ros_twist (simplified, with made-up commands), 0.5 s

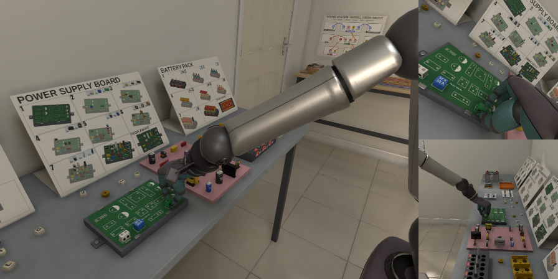R 585 187 821, 9 1 -100, 99 4 9, 1, tips 16 35 124, 16 57 125, 7 45 63, -10 43 56, -22 42 51. Base. Camera 182 515 1251, 58 -68 -45, -76 -65 2

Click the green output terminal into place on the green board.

twist: {linear: {x: 0.001, y: 0.000, z: -0.004}, angular: {x: 0.00, y: 0.00, z: 0.00}}
gripper: {position: 0.000}
thumb: {thumb_x: 0.000, thumb_y: 0.000, thumb_z: 0.000}
index: {index_x: 0.000, index_y: 0.000, index_z: 0.000}
middle: {middle_x: 0.000, middle_y: 0.000, middle_z: 0.000}
ring: {ring_x: 0.000, ring_y: 0.000, ring_z: 0.000}
little: {little_x: 0.000, little_y: 0.000, little_z: 0.000}
cmd_vel: {linear: {x: 0.000, y: 0.000}, angular: {z: 0.000}}
